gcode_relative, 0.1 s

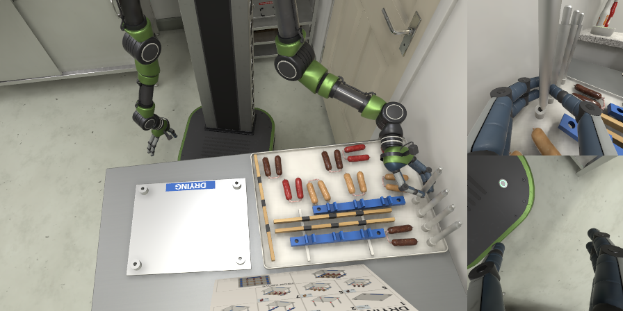R 146 -272 413, 14 -10 -99, 81 -57 17, 126, tips 0 -75 146, 12 74 147, -12 74 147. L 469 696 862, 70 66 -26, 68 -73 0, 9, tips 0 13 145, 12 -12 146, -12 -14 146. Base. Camera 957 282 1820, -48 -13 -87, -16 99 -6

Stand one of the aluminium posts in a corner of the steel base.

T2 G91 G1 X7.5 Y-21.8 Z5.5 A0.0 B-0.4 C-1.4 S0.0
